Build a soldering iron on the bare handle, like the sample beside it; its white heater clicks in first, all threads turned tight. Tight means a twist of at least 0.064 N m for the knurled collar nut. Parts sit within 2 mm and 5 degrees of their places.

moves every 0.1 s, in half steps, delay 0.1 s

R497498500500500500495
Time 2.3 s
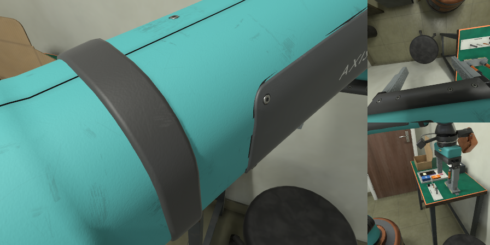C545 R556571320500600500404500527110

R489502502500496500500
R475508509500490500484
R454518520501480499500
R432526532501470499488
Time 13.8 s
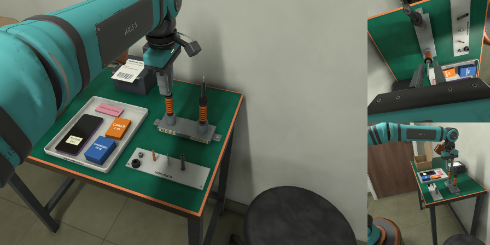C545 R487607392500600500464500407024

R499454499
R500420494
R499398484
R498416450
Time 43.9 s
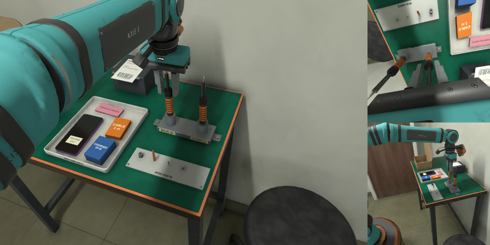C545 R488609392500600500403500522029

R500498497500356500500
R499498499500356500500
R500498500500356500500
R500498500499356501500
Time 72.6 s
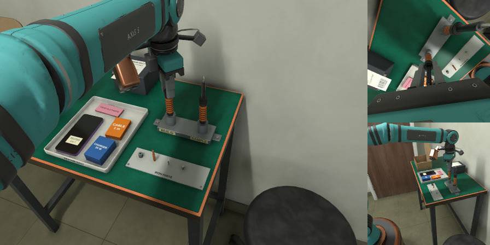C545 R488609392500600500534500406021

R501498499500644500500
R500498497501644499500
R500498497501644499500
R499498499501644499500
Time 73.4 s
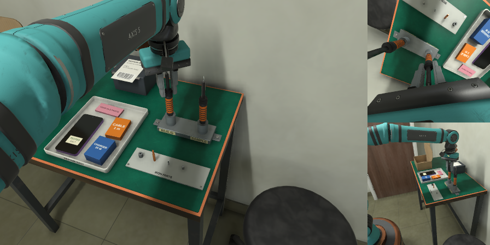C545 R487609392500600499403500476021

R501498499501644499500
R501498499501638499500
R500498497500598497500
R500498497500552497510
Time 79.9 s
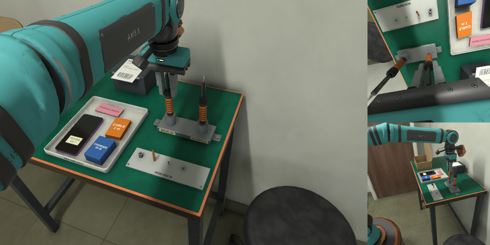C545 R487610392500600500407500536021

hold
hold
R500494497500526500500
R500494497500548500500
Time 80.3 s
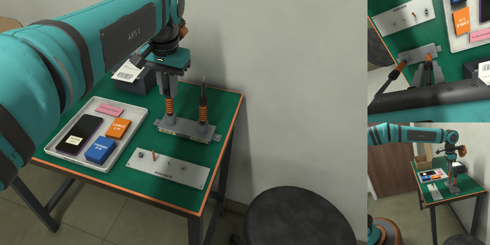C545 R488610392500600500409500542021

R500494497500548500500
hold
hold
R500498500500502497504
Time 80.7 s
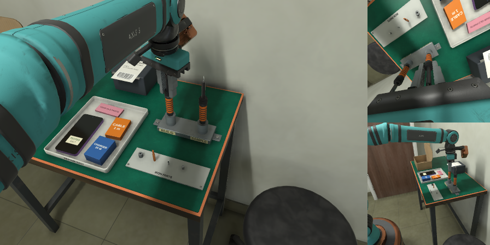C545 R488609392499600500421500562020

R500498500
hold
hold
hold
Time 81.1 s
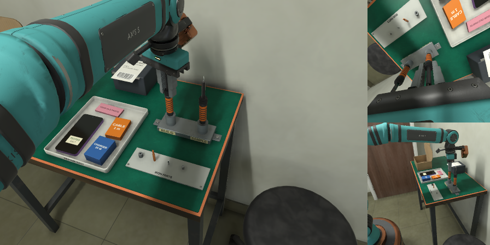C545 R488609392500600500422500563019

R500498497500498500516
hold
hold
hold
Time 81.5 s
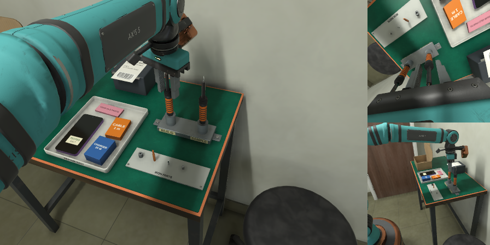C545 R488609392500600500421500562035

R499488499
R499472499
R499444499
R500416497
R492394500500500500514
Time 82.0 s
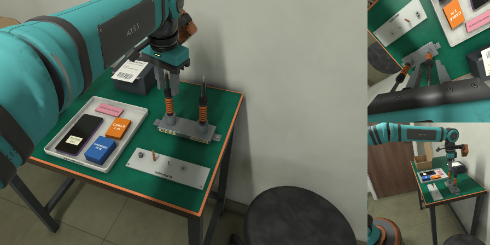C545 R488606392500600500421500562035

R479382503
R456388508500500500524
R434406511
R427430512
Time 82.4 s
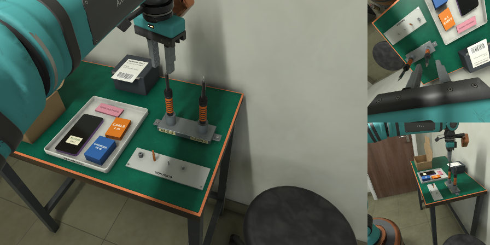C545 R485588393500600500421500562035

R434454511
R453472507
R474486504
hold
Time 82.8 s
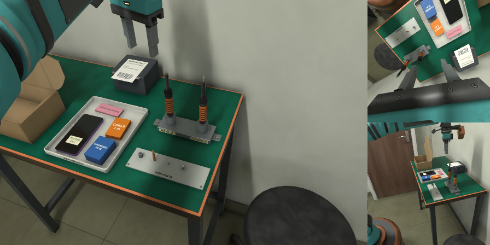C545 R474579395500600500421501562059

hold
R500498497
hold
hold
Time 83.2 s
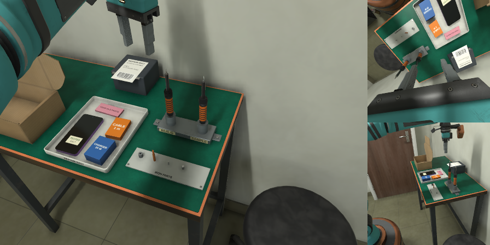C545 R473578395500600500421500562059

hold
hold
hold
hold
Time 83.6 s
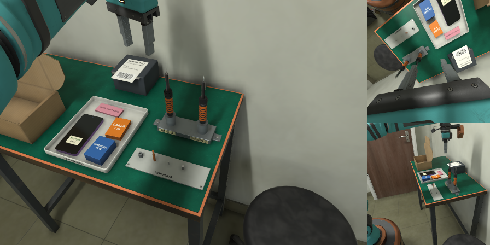C545 R473578395500600500421500562059

hold
hold
hold
hold
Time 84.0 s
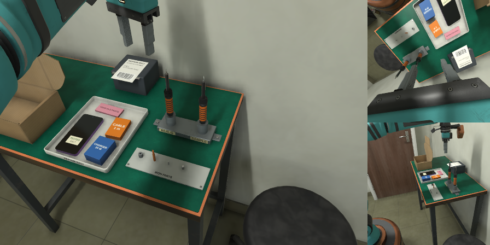C545 R473578395500600500421500562059

done
